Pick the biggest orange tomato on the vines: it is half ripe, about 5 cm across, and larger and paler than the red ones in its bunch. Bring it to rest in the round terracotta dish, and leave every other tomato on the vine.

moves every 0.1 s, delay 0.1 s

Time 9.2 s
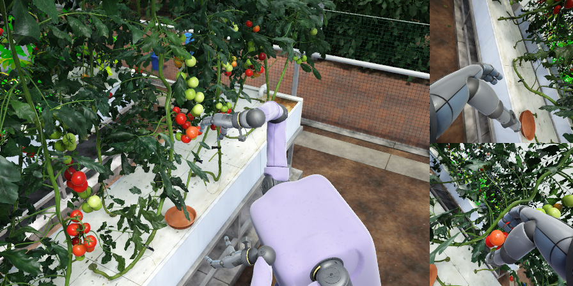C534 R492721598456583534415449516060t517502606i526578607m507578607e563726643 L498805525446516583567448553083t517511604i526408607m507408607e530815436

R480498499513497490500e476493487
R481499501513497490500e481493487
R483499503514498490500e484493487
R484501504514498490500e481496489
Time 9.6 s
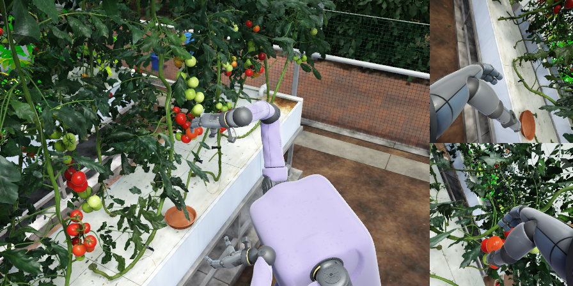C534 R483720598468581549408461504060t517502606i526578607m507578607e554723638 L498805525446516583567448553083t517511604i526408607m507408607e530815436

R487503506513498491500e479500494
R490504507512498491500e482502497
R494504507509498493500
R497503506507499495500
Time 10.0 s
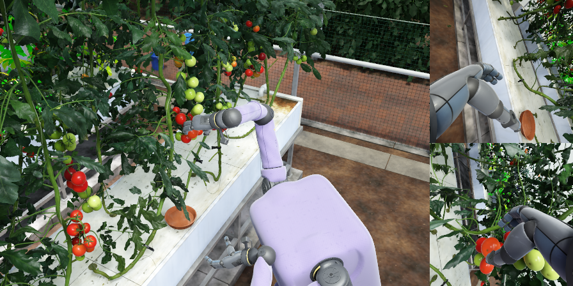C534 R477722601477574563403475495060t517502606i526578607m507578607e547722635 L498805525446516583567447553083t517511604i526408607m507408607e530815436

R499502503504499497500
R501500500
hold
R502498500
R501499501
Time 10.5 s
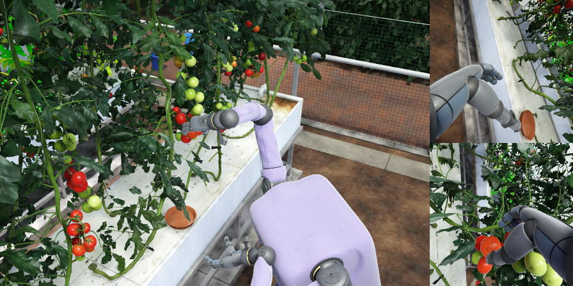C534 R477723603479572566403479492060t517502606i526578607m507578607e546722635 L498805525447516583567447553083t517511604i526408607m507408607e530815436

R499503506501500500500
R496509514501500499500
R495513519501500499500
R495514520501500499500
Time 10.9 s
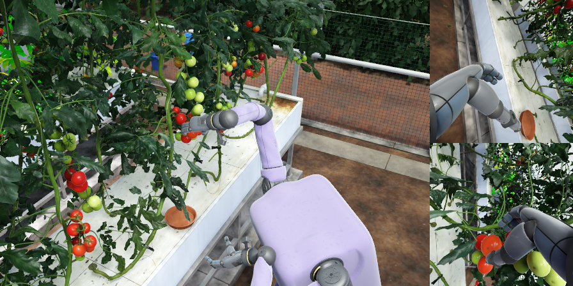C534 R476725606480571567402480492060t517502606i526578607m507578607e546724637 L498805525447516583567447553083t517511604i526408607m507408607e530815436

R496512517
R497509514
R498506510
R499505508
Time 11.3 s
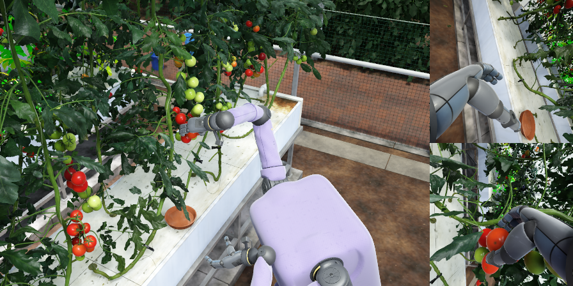C534 R473730613480571567402481492060t517502606i526578607m507578607e545728644 L498805525447516583567447553083t517511604i526408607m507408607e530815436

hold
R501500501
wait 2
R501499501t500505500i500495500m500495500
hold
